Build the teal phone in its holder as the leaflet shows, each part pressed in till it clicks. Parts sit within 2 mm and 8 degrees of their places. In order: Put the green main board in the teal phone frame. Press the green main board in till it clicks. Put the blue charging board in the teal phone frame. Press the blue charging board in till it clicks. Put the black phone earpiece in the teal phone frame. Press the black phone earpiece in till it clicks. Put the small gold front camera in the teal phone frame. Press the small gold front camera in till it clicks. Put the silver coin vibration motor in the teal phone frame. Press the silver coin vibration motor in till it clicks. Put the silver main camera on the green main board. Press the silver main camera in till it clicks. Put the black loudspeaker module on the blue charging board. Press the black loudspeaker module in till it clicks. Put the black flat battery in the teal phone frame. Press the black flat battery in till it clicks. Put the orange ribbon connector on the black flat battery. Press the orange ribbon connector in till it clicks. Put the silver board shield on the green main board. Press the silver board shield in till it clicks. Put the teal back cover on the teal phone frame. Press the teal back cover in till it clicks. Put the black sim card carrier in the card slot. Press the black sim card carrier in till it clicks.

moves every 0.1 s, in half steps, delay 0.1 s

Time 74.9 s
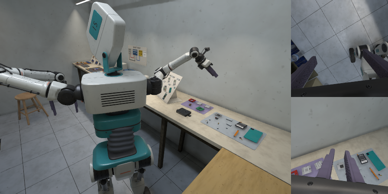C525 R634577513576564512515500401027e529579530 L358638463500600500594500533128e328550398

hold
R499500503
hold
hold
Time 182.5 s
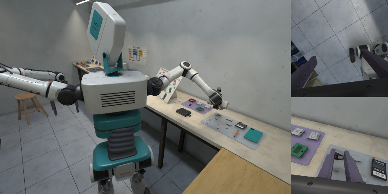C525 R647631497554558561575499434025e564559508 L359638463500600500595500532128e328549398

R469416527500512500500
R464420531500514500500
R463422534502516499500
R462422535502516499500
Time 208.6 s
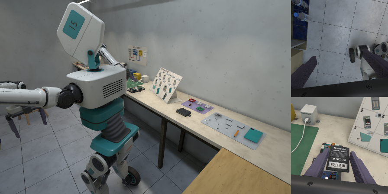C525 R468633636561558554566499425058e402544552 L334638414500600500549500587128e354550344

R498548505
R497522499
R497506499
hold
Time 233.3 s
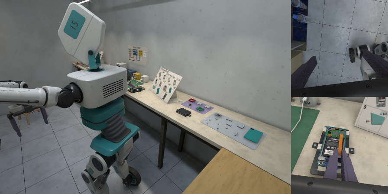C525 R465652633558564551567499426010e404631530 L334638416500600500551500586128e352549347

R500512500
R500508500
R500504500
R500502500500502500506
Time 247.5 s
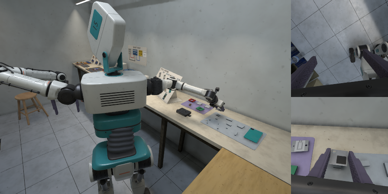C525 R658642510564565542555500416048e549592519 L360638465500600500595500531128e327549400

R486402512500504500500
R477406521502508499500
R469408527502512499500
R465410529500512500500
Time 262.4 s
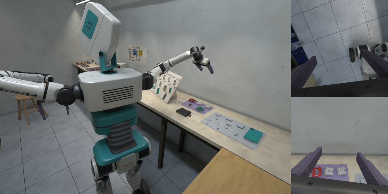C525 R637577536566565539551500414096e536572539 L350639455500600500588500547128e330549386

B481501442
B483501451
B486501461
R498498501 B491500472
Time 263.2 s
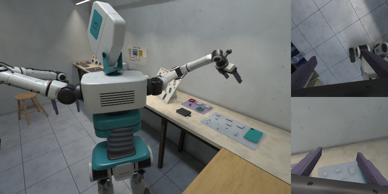C525 R657577493572565526534500406096e557572515 L360638465500600500595500530128e327549401

L500500500
hold
hold
hold
R509512487500498500500
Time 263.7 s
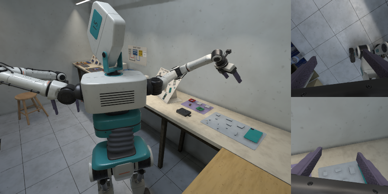C525 R657577493572565526534500406096e557572515 L359638465500600500595500530128e327549401

R520526470501494497500
R534540452501488497500
R542552436501486497500
R546558432503486496500
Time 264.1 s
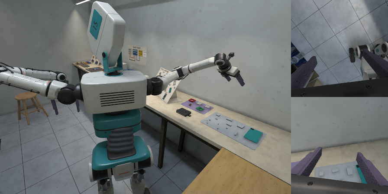C525 R662584485571564531540500408096e565572509 L359639465500600500595500530128e327549401

R546560432503486496500
R544562433501486497500
R543564434501486497500
R542568436503486496500
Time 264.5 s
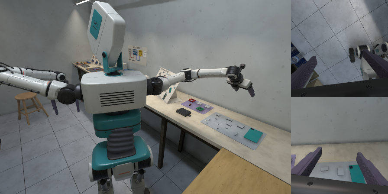C525 R673598470568562540550500413096e577573494 L360638465500600500595500530128e327549400

R541570439503488496500
R539572440501488497500
R538574443501488497500
R536576444503490496500
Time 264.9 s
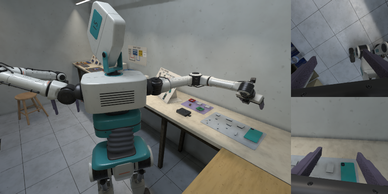C525 R682614456565560548559500419096e587577475 L360638465500600500595500530128e327549400

R533582450501492497500
R527588460501492497500
R520596472
R510602484500498500500
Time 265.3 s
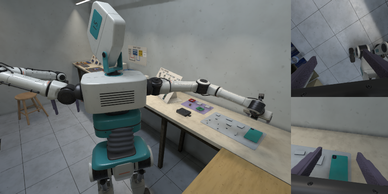C525 R688633446562557554565501424096e590584457 L360638465500600500595500530128e327549401

R502600495
R501576497
R500548500
R498524501
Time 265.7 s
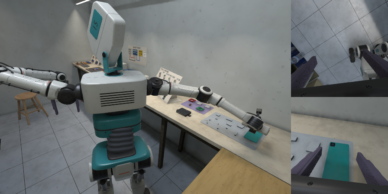C525 R689652445562557554566501425096e589590450 L360638465500600500595500530128e327549401

hold
hold
hold
hold
hold
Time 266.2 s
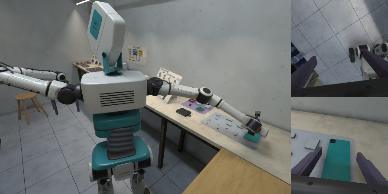C525 R689654445562557554565500424096e589591450 L360638465500600500595500530128e327549401

hold
R501500502
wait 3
R504512504499500498497
R509524509
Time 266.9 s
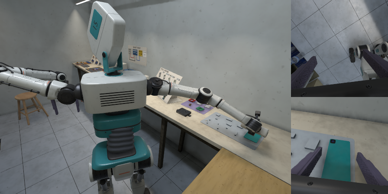C525 R689654445562557554565500424096e589591450 L359638465500600500595500530128e327549401

R506524508
R503518501
R499512498500500500497
R500508500
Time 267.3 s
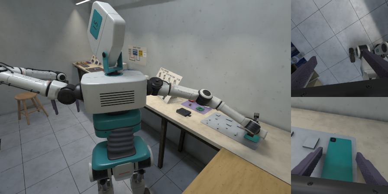C525 R690659446562557554565500424090e589594447 L360638465500600500595500530128e327549401

R500504500498500501497
hold
R500500500500500500500
R500500500500500500497
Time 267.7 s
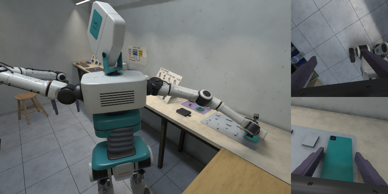C525 R690660446562558553566499424087e589594447 L360638465500600500595500530128e327549401

hold
R500500500500500500497
hold
R500500500500500500497
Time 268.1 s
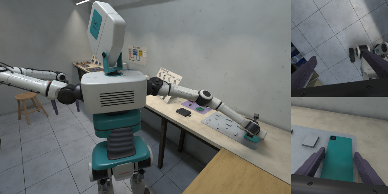C525 R690660446562558553566499424081e589594447 L360638465500600500595500530128e327549401

hold
R500500500500500500497
hold
R500500500500500500497
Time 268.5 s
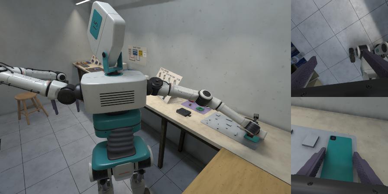C525 R690660446562558553566499424076e589594447 L360638465500600500595500530128e327549401

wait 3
R500478500
R500454500
R501426502
R500406500
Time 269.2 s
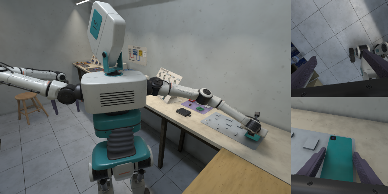C525 R690653446562558553565499424076e590589452 L360638465500600500595500530128e327549401

R497396504
R493398508
R479406524502504499500
R463414539502508499500
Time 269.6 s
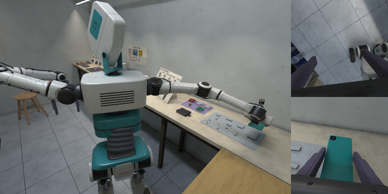C525 R689630447562558553565499424076e589581463 L360638465500600500595500530128e327549401

R455420549500510500500
R450424552500510500500
R448428553502510499500
R448430553501510502500
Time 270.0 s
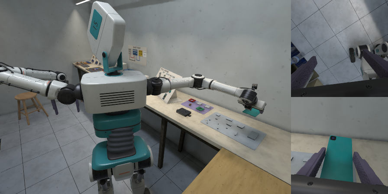C525 R678612458567557547558499419076e583574485 L360638465500600500595500530128e327549401

R447432554501512502500
R445434555500512500500
R444436557500512500500
R442438558501512502500
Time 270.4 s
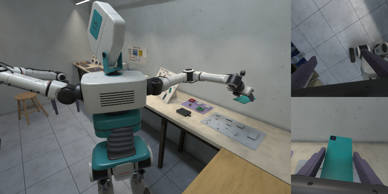C525 R666597470571557541550499414076e571571503 L360638465500600500595500530128e327549401

R440442559501512502500
R439444562501512502500e434504556
R438446563501512502500e430514553
R440452559500512500500e430512547
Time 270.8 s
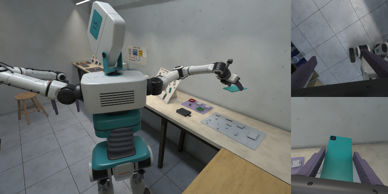C525 R653584484575557534541500409076e555572516 L360639465500600500595500530128e327549401

R454464546500510500500
R471476531501506502500
R487488513
hold
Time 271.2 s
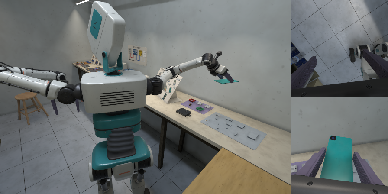C525 R644577493577557529535500406076e547573521 L359639465500600500595500530128e327549401

R500500500500500500500
hold
B500500501
B502500506
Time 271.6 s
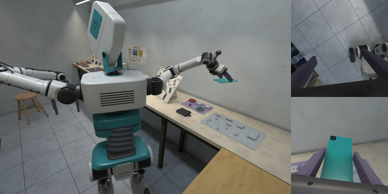C525 R644576493577557529535500406076e546573521 L359638465500600500595500530128e327549400

B506500517
B511500529
R498500505 B515501541
B518501550
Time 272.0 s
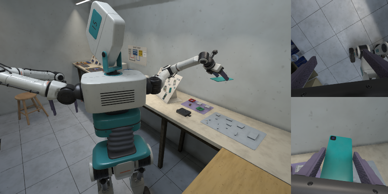C525 R638577508574557534541501409076e536573532 L356638461500600500593500537128e328549394

L499500498 B521501559
R498500501 L499500498 B524501566
B525502571
R496498502 B526502573
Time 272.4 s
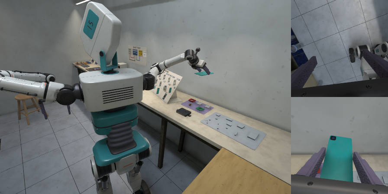C525 R614577550566557548558500419076e508574555 L346638450500600500584500554128e332549377

B527502574
R500500500 B527502574
L499500498 B525502571
B523501566
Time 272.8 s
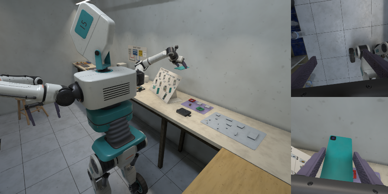C525 R575577593554558561575500434076e471574574 L337638434500600500570500572128e341550360

B521501560
R502500499 B518501552
L501500502 B515501541
B511500530
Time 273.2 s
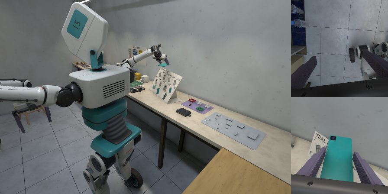C525 R539577619542557570586500448076e443574581 L334639421500600500556500583128e349550349

R504500498 B507500519
B502500508
R504500498 L500500500
hold
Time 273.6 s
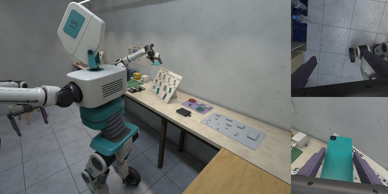C525 R529576625539557572588500452076e437574582 L333639417500600500552500585128e351549347

hold
hold
hold
hold
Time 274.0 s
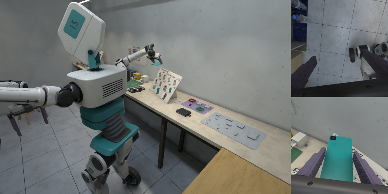C525 R529577625539557572588500453076e437573582 L333638417500600500552500585128e351549347

R479500495496502502500
R455502487493504504500
R427502476488506506500
R407504471483508511500
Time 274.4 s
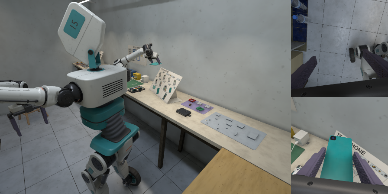C525 R520577622539562568587500450076e430575580 L333638417500600500552500585128e351549347

R397506469481510512500e429504466
R397508469483510511500e420500457
R396514472485510510500e421508450
R397526478487512509500e417512441
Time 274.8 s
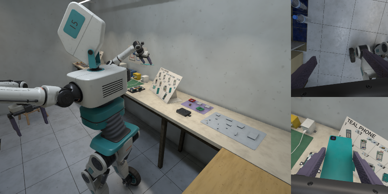C525 R497579615538573557583501444076e413577571 L333638417500600500552500585128e351549347

R402538489490512507500e423532436
R407546498495512503500
R417560508499512498500
R429572518504512496500
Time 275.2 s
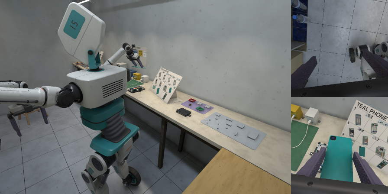C525 R476589615542575550577500436076e399590557 L333638417500600500552500585128e351549347

R445580528510512493500
R457584535512512489500
R469586540513512487500e514604439
R478590540515510486500e533604445
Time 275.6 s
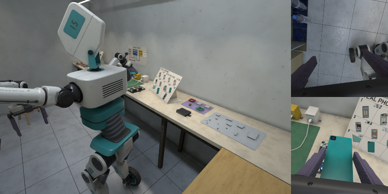C525 R466608622554567551570499428076e397613542 L333638417500600500552500585128e351549347

R484594535514508488500e536592446
R487598527512506492500e533572450
R490602516506502495500
R496600506
